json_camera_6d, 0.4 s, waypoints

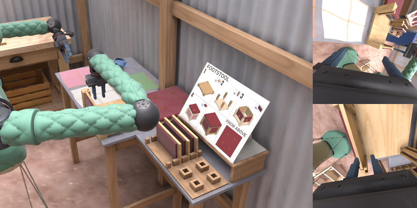R -287 -41 1762, -1 85 53, 89 -23 39, 34. L -508 -268 2029, 43 90 -1, 37 -19 -91, 110. Base. Camera 1103, 1 -85 -53
{"right": {"position": [-0.287, -0.041, 1.762], "rotation": [-0.449, -0.476, 0.757, 0.894, -0.230, 0.385], "gripper": 0.034}, "left": {"position": [-0.508, -0.268, 2.029], "rotation": [0.825, -0.382, 0.417, 0.372, -0.188, -0.909], "gripper": 0.110}, "base": [0.000, 0.000, 0.000]}

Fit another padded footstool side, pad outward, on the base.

{"right": {"position": [-0.156, 0.000, 1.699], "rotation": [-0.460, -0.469, 0.754, 0.888, -0.241, 0.392], "gripper": 0.034}, "left": {"position": [-0.508, -0.268, 2.029], "rotation": [0.825, -0.382, 0.417, 0.372, -0.188, -0.909], "gripper": 0.110}, "base": [0.000, 0.000, 0.000]}
